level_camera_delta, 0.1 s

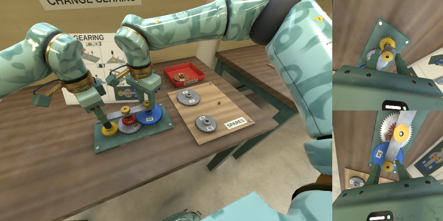R -71 307 307, 1 100 -1, -80 1 60, 43. L -220 309 251, 0 100 0, -65 0 76, 43. Base. Camera 413, 0 75 66, 100 0 0

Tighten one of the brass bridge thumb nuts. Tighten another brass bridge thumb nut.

R500500500500513500500 L500500500500513500500
